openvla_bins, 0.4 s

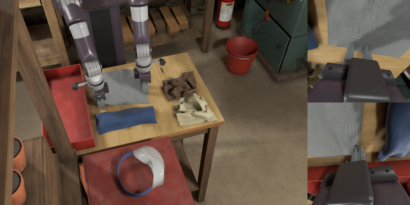R -239 8 1441, 2 65 76, 30 72 -62, 2. L -41 -69 1505, 2 68 74, -16 -72 67, 28. Base. Camera 1874, -3 -68 -74

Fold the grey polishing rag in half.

128 128 128 128 128 128 8 130 127 117 128 128 128 76 128 128 128
